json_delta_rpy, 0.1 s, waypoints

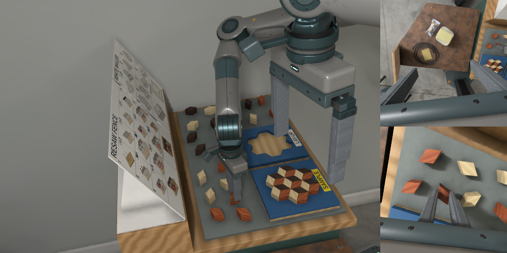R 574 -246 46, 0 1 -100, -5 -100 -1, 26. L 646 198 549, 0 0 -100, 0 -100 0, 128. Base. Camera 965 610 955, -26 -79 -56, -91 39 -13

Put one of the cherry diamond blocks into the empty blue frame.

{"right": {"position": {"x": -2.2, "y": -1.8, "z": 20.9}, "rotation": {"roll": -0.4, "pitch": 0.2, "yaw": 0.0}, "grip": 0.11}, "left": {"position": {"x": -0.1, "y": 0.2, "z": 0.0}}, "base": {"forward": 0.0, "left": -0.5, "turn_left": 0.0}}
